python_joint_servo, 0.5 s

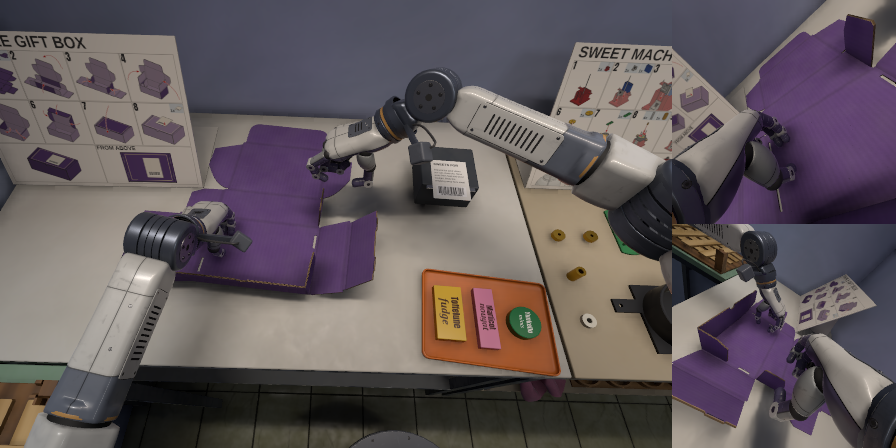R joints 84 22 -83 63 111 -57 -33, 659 -16 136, -7 15 -99, 39 91 11, 26, tips 16 19 107, 16 76 107, 6 44 74, -10 40 66, -21 39 60. L joints 54 37 -53 79 53 -61 12, 676 219 16, -1 0 -100, -94 35 1, 34, tips 13 -23 123, 23 -71 124, 6 -72 124, -10 -41 65, -21 -39 58. Torso joints 659. Camera 314 118 631, 47 -18 -87, -31 -95 3
right.servo_j([1.460, 0.392, -1.445, 1.100, 1.936, -0.990, -0.574])
right.gripper.move(0.026)
right.move_thumb(0.016, 0.019, 0.107)
right.move_index(0.016, 0.076, 0.107)
right.move_middle(0.006, 0.044, 0.074)
right.move_ring(-0.010, 0.040, 0.066)
right.move_little(-0.021, 0.039, 0.060)
left.servo_j([0.943, 0.647, -0.923, 1.374, 0.924, -1.056, 0.202])
left.gripper.move(0.034)
left.move_thumb(0.013, -0.023, 0.123)
left.move_index(0.023, -0.071, 0.124)
left.move_middle(0.006, -0.072, 0.124)
left.move_ring(-0.010, -0.041, 0.065)
left.move_little(-0.021, -0.039, 0.058)
torso.move(0.659)

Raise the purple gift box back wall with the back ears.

right.servo_j([1.458, 0.115, -1.443, 0.624, 1.960, -1.146, -0.721])
right.move_thumb(0.017, 0.019, 0.106)
right.move_index(0.016, 0.075, 0.107)
right.move_middle(0.007, 0.044, 0.074)
left.servo_j([0.932, 0.633, -0.938, 1.343, 0.926, -1.052, 0.188])
left.gripper.move(0.040)
left.move_thumb(0.015, -0.019, 0.124)
left.move_index(0.024, -0.074, 0.125)
left.move_middle(0.006, -0.074, 0.125)
left.move_ring(-0.010, -0.041, 0.064)
torso.move(0.658)
